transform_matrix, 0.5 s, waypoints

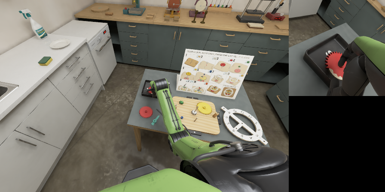R 597 -216 46, 2 -1 -100, 98 -17 3, 18, tips 17 24 107, 17 70 108, 7 43 73, -10 41 64. Base. Camera 122 -21 669, 59 -17 -79, -27 -96 0
matrix: 0.173 0.985 0.024 0.597 0.985 -0.173 -0.008 -0.216 -0.003 0.025 -1.000 0.046; gripper: 0.018; thumb: 0.017 0.024 0.107; index: 0.017 0.070 0.108; middle: 0.007 0.043 0.073; ring: -0.010 0.041 0.064
base: 0.000 0.000 0.000

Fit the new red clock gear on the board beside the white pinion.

matrix: -0.056 0.998 0.000 0.476 0.998 0.056 -0.001 -0.139 -0.001 0.000 -1.000 0.035; thumb: 0.017 0.023 0.107; middle: 0.007 0.043 0.074; ring: -0.010 0.040 0.066
